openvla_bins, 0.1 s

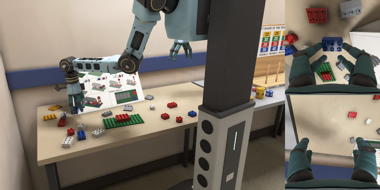R 225 -221 1312, 2 94 35, -84 20 -51, 112, tips 19 -66 131, 19 66 131, -19 66 131, -19 -66 131. L -317 64 1111, 10 93 35, -7 -34 94, 43, tips 18 29 131, 19 -30 131, -19 -22 130, -19 22 130. Base. Camera 510, -2 -94 -35

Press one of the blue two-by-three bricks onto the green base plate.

128 128 128 128 128 128 255 128 128 128 128 128 128 128 128 128 128 128 128 135 122 125 128 154 138 66 128 128 128 128 128 128 128 128 128 128 128 128 128 128 128
